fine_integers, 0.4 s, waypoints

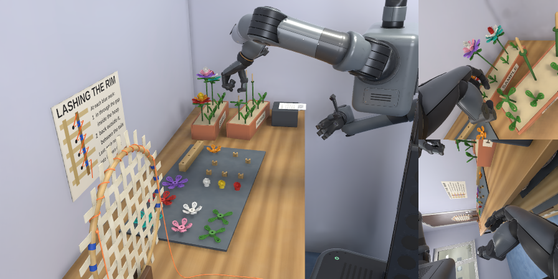R 217 -57 941, -34 83 44, 64 55 -53, 50, tips 17 13 124, 27 79 125, 6 80 125, -16 80 121. L 585 23 1045, -5 10 -99, -99 11 6, 14, tips 17 -25 108, 26 -68 109, 6 -44 75, -13 -40 66. Base. Camera -25 1328 1491, 45 -79 -41, -88 -47 -5
21721,-5690,94109,-8893,-6953,-4856,5000,1716,1336,12384,2651,7949,12484,560,8023,12468,-1557,8028,12117,58466,2263,104450,-20693,23143,1696,1425,1749,-2493,10759,2586,-6774,10893,560,-4362,7474,-1311,-4028,6650,0,0,0

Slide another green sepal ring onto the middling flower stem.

21742,-5677,94099,-8893,-6959,-4858,5028,1722,1280,12382,2656,7904,12484,560,8066,12468,-1589,7984,12113,57930,10482,104702,-24125,17559,4061,1467,1761,-2459,10754,2611,-6777,10889,560,-4375,7432,-1334,-4025,6573,0,-1,-1
